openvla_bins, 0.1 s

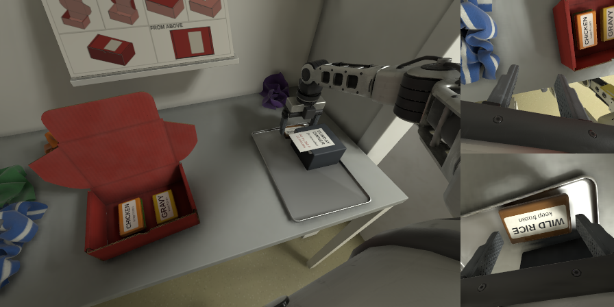R 237 -88 724, 0 66 75, 98 -13 12, 99. L -405 113 322, 14 48 87, 99 -3 -14, 50. Base. Head -24 49. Camera 1358, 0 -66 -75

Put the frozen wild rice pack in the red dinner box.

128 129 129 128 128 128 230 128 128 128 128 128 128 115 128 128 128 128 128
